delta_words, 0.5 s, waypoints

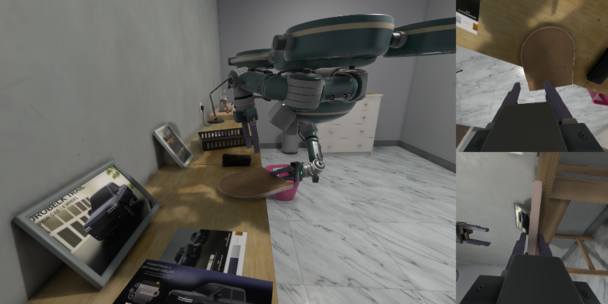R 166 402 830, -93 0 -36, 0 100 0, 24. L 73 227 714, 16 99 5, -34 0 94, 50. Camera 409, -2 32 95, 100 5 0

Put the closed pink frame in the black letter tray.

R left 15 up 1 near 6 L right 0
